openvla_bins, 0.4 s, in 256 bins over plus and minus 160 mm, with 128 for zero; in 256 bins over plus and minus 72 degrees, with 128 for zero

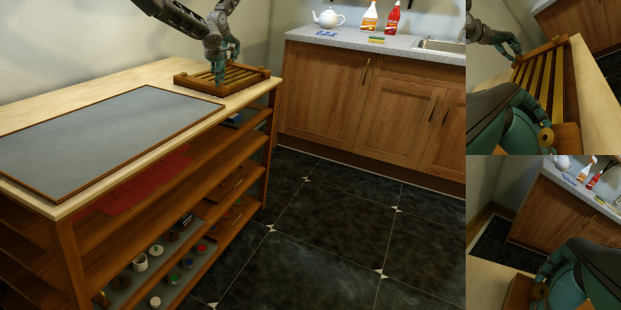R -17 -489 1671, -6 86 51, 74 -30 60, 24, tips 15 25 125, 24 63 126, 6 65 126, -10 40 66. L -57 -299 1338, -4 87 49, -15 48 -86, 25, tips 15 -23 124, 24 -63 126, 6 -63 126, -10 -40 66. Base. Camera 1295, 5 -87 -50

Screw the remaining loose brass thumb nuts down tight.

128 128 128 128 128 128 16 129 139 125 127 124 127 128 123 127 128 128 125 128 128 128 128 128 128 20 129 117 126 128 130 127 128 130 126 128 128 126 128 128 128
